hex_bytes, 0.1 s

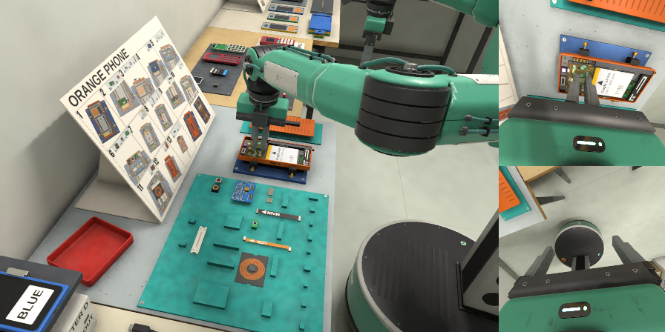R 353 447 1028, 0 100 0, 34 0 94, 110. L 55 557 750, 0 100 0, 98 0 -19, 10. Base. Camera 1406, 4 64 77, 100 -6 0

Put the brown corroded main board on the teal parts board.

8008008008008008000008028007D5800800800FFF800800800
